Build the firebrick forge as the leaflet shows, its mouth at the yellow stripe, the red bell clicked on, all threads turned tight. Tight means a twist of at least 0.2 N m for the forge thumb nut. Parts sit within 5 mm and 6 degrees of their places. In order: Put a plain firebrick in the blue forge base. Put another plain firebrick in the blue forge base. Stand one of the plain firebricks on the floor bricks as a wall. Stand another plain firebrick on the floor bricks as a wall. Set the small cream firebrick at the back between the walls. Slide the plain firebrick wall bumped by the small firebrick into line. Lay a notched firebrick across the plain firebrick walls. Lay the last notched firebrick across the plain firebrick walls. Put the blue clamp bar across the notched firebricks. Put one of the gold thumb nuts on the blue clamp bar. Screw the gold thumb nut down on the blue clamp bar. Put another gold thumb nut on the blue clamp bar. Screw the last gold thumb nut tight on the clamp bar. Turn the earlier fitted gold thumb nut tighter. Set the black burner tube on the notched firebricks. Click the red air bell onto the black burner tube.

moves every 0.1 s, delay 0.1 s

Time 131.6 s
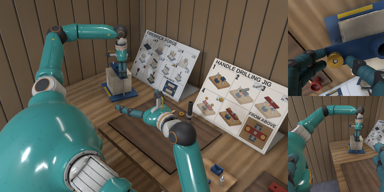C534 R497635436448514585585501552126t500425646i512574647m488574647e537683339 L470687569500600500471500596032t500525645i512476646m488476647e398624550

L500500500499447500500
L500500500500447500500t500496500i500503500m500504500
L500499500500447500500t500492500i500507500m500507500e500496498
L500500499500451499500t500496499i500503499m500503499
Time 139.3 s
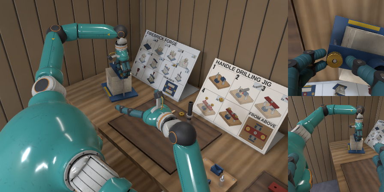C534 R497635436448514585585501552126t500425646i512574647m488574647e537684340 L470686569500600500429500570032t500525646i512476646m488476646e398623550

L500500500500447500500i500510501m500510500
L500500500499459500500m500505500
L500500499500480500500t500494500m500501500
L499500500500494500500t500495498i500502498m500503499
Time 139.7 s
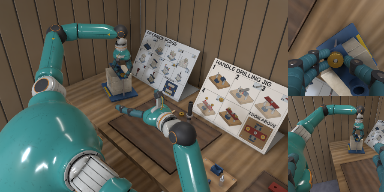C534 R497635436448514585585501552126t500425646i512574647m488574647e537684340 L470686569500600500402500520021t500520646i512483648m488481647e398623550

Lt500489496i500506497m500508497
L500500501500512500500t500488495i500509496m500511496
L500500501500534500500e500497499
L500500501500548500500t500488496i500511497m500511497
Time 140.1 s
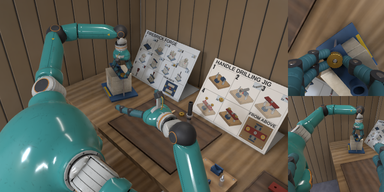C534 R497635436448514585585501552126t500425646i512574647m488574647e537684340 L470687569500600500409500541018t500518645i512482647m488482646e398623550

L501499501501553500500
L501499501501553500500t500487495i500511496m500511496
L501500500500554500500t500486494i500512496m500512496
L501500500500554500500t500484493i500513495m500513495
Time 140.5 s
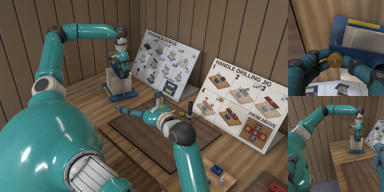C534 R497635436448514585585501552126t500425646i512574647m488574647e537684339 L470687569500600500465500594018t500518645i512483647m488483646e398624550

L501499500501554500500t500483493i500513495m500514495e501499500
L501499500501553500500
L501500499500553500500
L501499499500554500500
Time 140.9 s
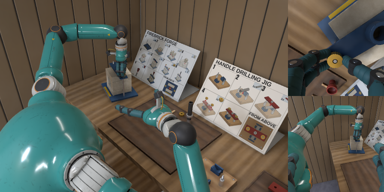C534 R497635436448514585585501552126t500425646i512574647m488574647e536684339 L470687569500600500543500590018t500518645i512483647m488483646e398624550

L501499499501553500500
L501499499501553500500e500498499
L501499499501553500500
L500499498500554500500
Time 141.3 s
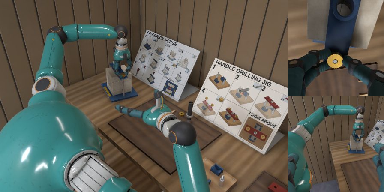C534 R497635436448514584585501552126t500425646i512574647m488574647e537684340 L471687569500600500595500532018t500518645i512483647m488483646e398625551

L500499498500554500500
L500499498501554500500
L500499498501554500500
L499499499500554500500e501499500
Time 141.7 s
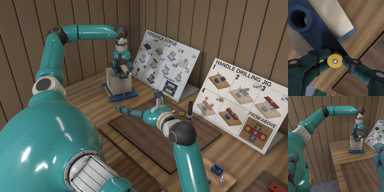C534 R497635436448514585585501552126t500425646i512574647m488574647e537684339 L471687569500600500589500454018t500518645i512483647m488483646e398626551

L499499499500553500500
L499499499501553500500
L499499499501553500500
L499499499500553501500
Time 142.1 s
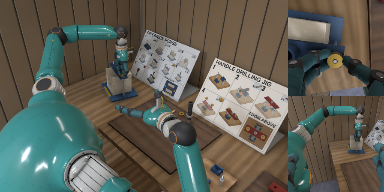C534 R497635436448514585585501552126t500425646i512574647m488574647e537684339 L470687569500600500529500404018t500518645i512483647m488483646e398627551

L499499499500553501500e501500500
L498499500500554500500
L498499500500554500500
L498499500500553500500e499500500
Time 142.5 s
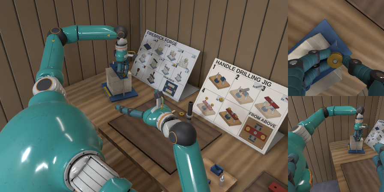C534 R497635436448514585585501552126t500425646i512574647m488574647e537684339 L470687569500600500451500413018t500518645i512483647m488483646e398627551

L499499500500553500500
L499499500500541500500
L499499500500520500500
hold
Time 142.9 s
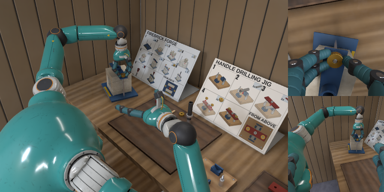C534 R497635436448514585585501552126t500425646i512574647m488574647e537684339 L470687569500600500412500453018t500518645i512483647m488483646e397628551

L499499500500501500500
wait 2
Lt500492497i500507498m500507498
Lt500501500i500501500m500501500
Lt500502500i500499500m500499500
Lt500503500i500498500m500498500
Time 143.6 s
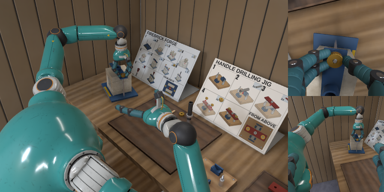C534 R497635436448514585585501552126t500425646i512574647m488574647e537684339 L470687569500600500411500454020t500519646i512482647m488482647e397628551

L500499500t500503500i500497500m500497500
Lt500506500i500493499m500493499
Li500493499
Li500495500
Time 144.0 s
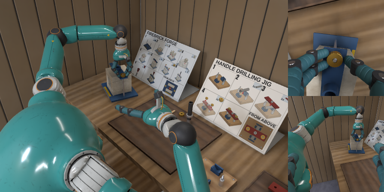C534 R497635436448514585585501552126t500425646i512574647m488574647e537684340 L470686569500600500411500454029t500524646i512477647m488477647e397627551

Li500498500m500498500
hold
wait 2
L500496500
L500488500
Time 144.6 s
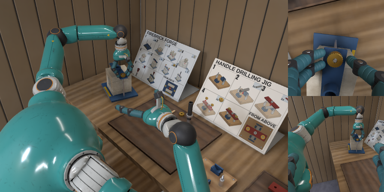C534 R497635436448514585585501552126t500425646i512574647m488574647e537684339 L470686569500600500411500454035t500526646i512474647m488474646e397627551

L505485497500493500500t500501500
L515490492500481500500
L525498487500471500500e522493499
L532506484500464500500e529492498
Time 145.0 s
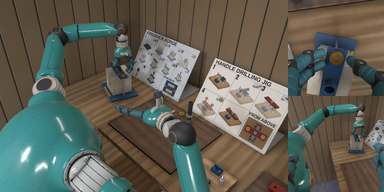C534 R497635436448514585585501552126t500425646i512574647m488574647e537684339 L474681567500600500422500438036t500527646i512474647m488474646e403625551

L535511482500460500500
L535512482500458500500
L535512482500457500500
L535512482500458499500
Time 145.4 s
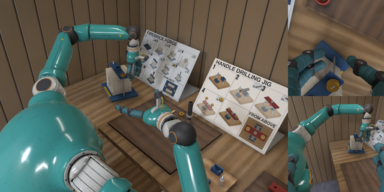C534 R497635436448514585585501552126t500425646i512574647m488574647e537684340 L489686559499600500470500405036t500527646i512474647m488474646e417624550

L535512481499458499500e534497492
L535512482499458500500
L535511482500458500500
L535513482500458500500
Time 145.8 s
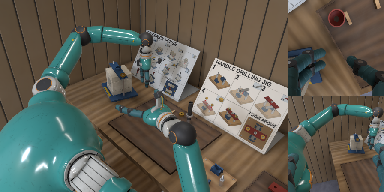C534 R497635436449514585585501552126t500425646i512574647m488574647e537684339 L504691551499600500532500405036t500527646i512474647m488474646e433624546

L535512482500458499500
L535512481500458499500e534502483
L535511481500458499500e534501480
L535511482500458500500
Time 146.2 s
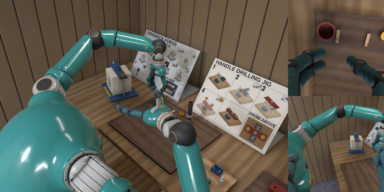C534 R497635436448514585585501552126t500425646i512574647m488574647e537684340 L520697544500600500582500443036t500527646i512474647m488474646e448625539

L535512482500458500500
L534513482500459500500
L534512482500459500500
L533513483500460500500
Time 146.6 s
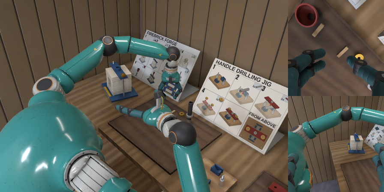C534 R497635436448514585585501552126t500425646i512574647m488574647e537683339 L535702536499600500600501502036t500527646i512474647m488474646e464631528

L529515484500465499500
L524518487500471499500
L516518492500480500500
L508516496500490500500
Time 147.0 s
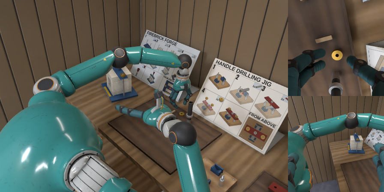C534 R497635436449514585585501552126t500425646i512574647m488574647e537683339 L547708530500600500587500549036t500527646i512474647m488474646e475640517

L503511499
hold
hold
L500500500500500500500
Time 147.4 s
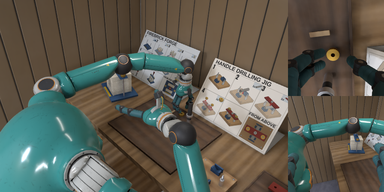C534 R497635436448514585585501552126t500425646i512574647m488574647e537684339 L548712529500600500585500553036t500527646i512474647m488474646e476642516

hold
hold
L499504499
L499509497
L499513497
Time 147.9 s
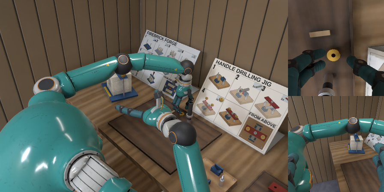C534 R497635436448514585585501552126t500425646i512574647m488574647e537684339 L548714529500600500585500553036t500527646i512474647m488474646e475643516

L500515498t500496500i500504500m500504500
L500513499t500488500i500512500m500511500
L500509500t500488500m500511500
Lt500497499i500503499m500502500
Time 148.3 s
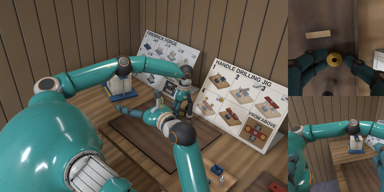C534 R497635436448514585585501552126t500425646i512574647m488574647e537684339 L548719528500600500585500553021t500519646i512481647m488481647e476645517

L500502500t500494497i500505498m500505498
Lt500487494i500509496m500510496
Lt500484494i500511496m500512496
Li500511496
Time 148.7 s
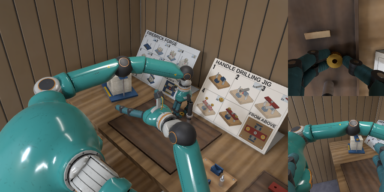C534 R497635436448514585585501552126t500425646i512574647m488574647e537684339 L548720528500600500585500553019t500518645i512482646m488482646e476646517

Lt500485494i500512496m500513496
hold
hold
hold
L500492500t500490497i500508498m500508498
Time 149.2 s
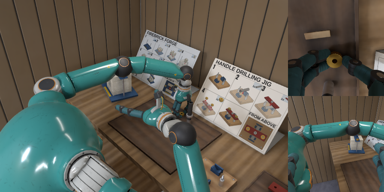C534 R497635436448514585585501552126t500425646i512574647m488574647e537684339 L548720528500600500585500553018t500518645i512483646m488482646e476646517

L499483501
L495473505
L489467511t500490496m500509497
L481464518
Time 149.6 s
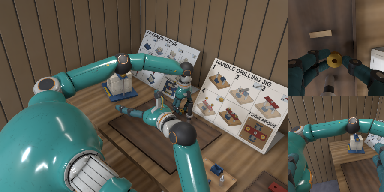C534 R497635436448514585585501552126t500425646i512574647m488574647e537684339 L546712529500600500585500553019t500518645i512482646m488482646e473639520

L475463524e474467521
L473462526500500500500
L473462526t500489496i500509497
L473462526
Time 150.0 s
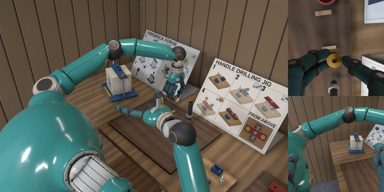C534 R497635436448514585585501552126t500425646i512574647m488574647e537684340 L536695540500600500585500553019t500518645i512482647m488482646e461626528

L472463526
L471464527500497500500
L470467528500493500500
L467472529500485501500
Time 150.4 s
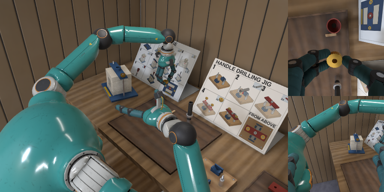C534 R497635436448514585585501552126t500425646i512574647m488574647e537684340 L523680551501600500583499556019t500518645i512482647m488482646e449618535

L465476530500478501500
L463483531500470500500
L463489532500464500500e469491510
L464495530500460501500e473493508
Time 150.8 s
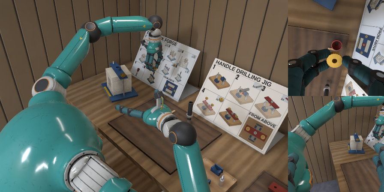C534 R497635436448514585585501552126t500425646i512574647m488574647e537684340 L508671564501600500556499583019t500518645i512482646m488482646e435613540

L467499526499459501500i500510496m500510496e474501510
L468502525499460500500t500488495m500511496
L469503525500460500500t500486494i500512495m500512495
L470502524500459500500t500485494i500512496e478505509
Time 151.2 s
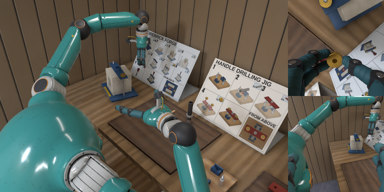C534 R497635436448514585585501552126t500425646i512574647m488574647e537684340 L493670576500600500499500600018t500518645i512483646m488482646e424614544

L470502524500459501500e480507508
L469503524500459500500m500512496
L470503524500460500500e480508507
L470503524499459500500
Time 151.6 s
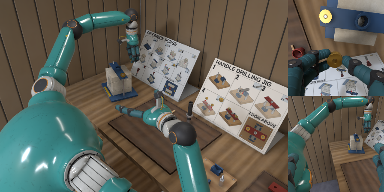C534 R497635436448514585585501552126t500425646i512574647m488574647e537684340 L479671586500600501441500581018t500518645i512483646m488482646e415617547

L469503524499459500500t500488495i500510497m500510497
L469503524500460500500t500487494m500511496
L470503523500460500500t500485494i500512496m500512496
L471504523500460500500
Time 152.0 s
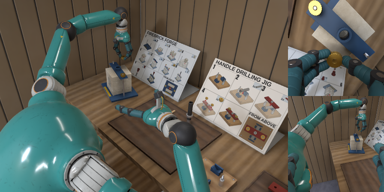C534 R497635436448514585585501552126t500425646i512574647m488574647e537684339 L466673596500600500405500533018t500518645i512482646m488482646e408619549

L472506522500463500500t500491497i500508497m500509497
L477510518500469500500t500489496i500510497m500510497
L482513514500475500500t500490497i500508497m500509497
L490514509500486500500
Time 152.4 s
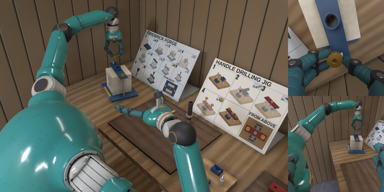C534 R497635436448514585585501552126t500425646i512574647m488574647e537684339 L455676605500600500402500482018t500518645i512483646m488482646e404622550

L496512504500494500500
L499507500
hold
hold
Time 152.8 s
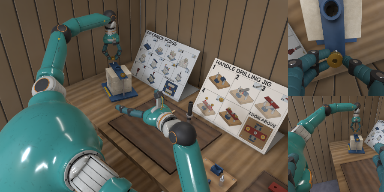C534 R497635436448514585585501552126t500425646i512574647m488574647e537684340 L453680606500600500404500472019t500519645i512483646m488482646e403623550

hold
L500503500
L500506500
L500507500
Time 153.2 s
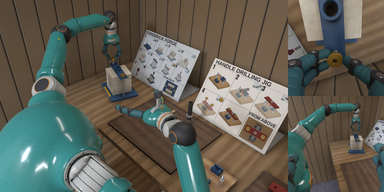C534 R497635436448514585585501552126t500425646i512574647m488574647e537684340 L453682606500600500404500473019t500519645i512483646m488482646e403623550

L500505500
L500504500
L500505500
L500506500
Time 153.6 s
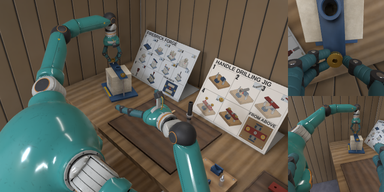C534 R497635436448514585585501552126t500425646i512574647m488574647e537684340 L453684606500600500404500473019t500519645i512483646m488482646e403624551

L500507500
hold
hold
L501500500
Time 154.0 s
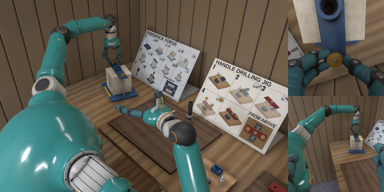C534 R497635436448514585585501552126t500425646i512574647m488574647e537684340 L453686606500600500404500473019t500519645i512483646m488482646e403625551

hold
L501500500500504500500
L501500500500522500500
L500500500500541500500
L500500500500550500500t500487495m500509497
L501500500500552500500t500486494i500510497m500511496
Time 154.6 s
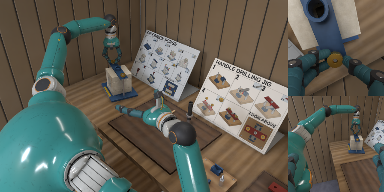C534 R497635436448514585585501552126t500425646i512574647m488574647e537684340 L453686606500600500401500513019t500519645i512483646m488482646e403626551

L501500500501553500500t500484493i500511496m500512495
L501500500501553500500
L501500499500552500500
L501500499500552500500e501500500
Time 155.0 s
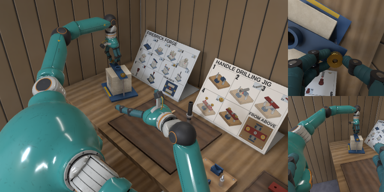C534 R497635436448514585585501552126t500425646i512574647m488574647e537684340 L453686607500600500439500579018t500518645i512483646m488483646e403627552

L501500499501552500500
L501500499501553500500
L501500499500552500500
L500500499500552500500
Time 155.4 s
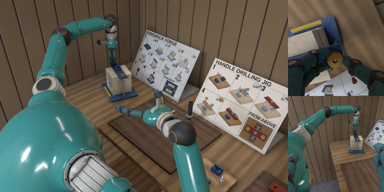C534 R497635436448514585585501552126t500425646i512574647m488574647e537684339 L453686607500600500513500599018t500518645i512483646m488483645e403628552

L500500499500553500500
L500500499501553500500e501499501
L500500499501552500500
L500500499501552500500
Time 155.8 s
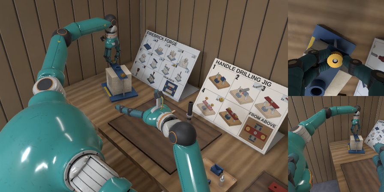C534 R497635436448514585585501552126t500425646i512574647m488574647e537684340 L454686607500600500579500561018t500518645i512483646m488483645e403628552

L500500499500552500500
L500500499500552500500
L500500499501553500500
L499500499501553500500e498499500
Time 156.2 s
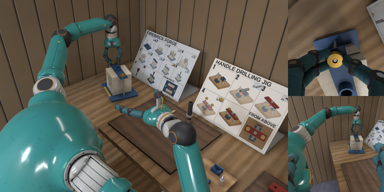C534 R497635436448514585585501552126t500425646i512574647m488574647e537684340 L454686606500600500599500488018t500518645i512483646m488483645e402629552

L499500499500552500500
L500500499500552500500
L499500499501552500500
L499500499501552500500
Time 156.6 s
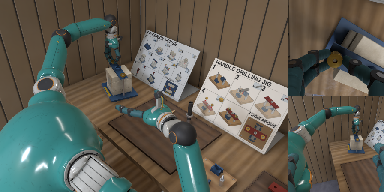C534 R497635436448514585585501552126t500425646i512574647m488574647e536684339 L453686606500600500562500422018t500518645i512483646m488483645e401630553

L499500500500552500500
L499500500500552500500e501499500
L500500500501553500500
L500500500501549500500
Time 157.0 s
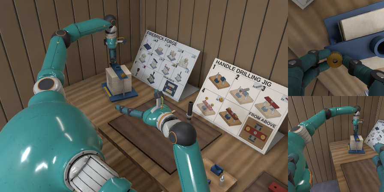C534 R497635436448514585585501552126t500425646i512574647m488574647e536684339 L453686606500600500489500401018t500518645i512483646m488483646e401630553

L500500500500531500500
hold
hold
L500500500500500500500
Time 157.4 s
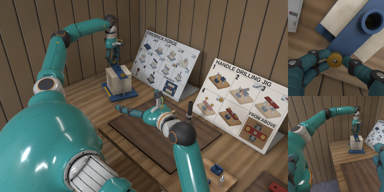C534 R497635436448514585585501552126t500425646i512574647m488574647e536684339 L453686606500600500453500412020t500519645i512482646m488481646e401630553

hold
Lt500488495i500508497m500509497
Lt500496499i500503499m500503499
Lt500501500i500499500m500499500
Lt500502500i500498500m500498500
Lt500503500i500497500m500497500
L500500499t500504500i500496500m500496500
hold
Lm500498500
Lt500502500i500498500
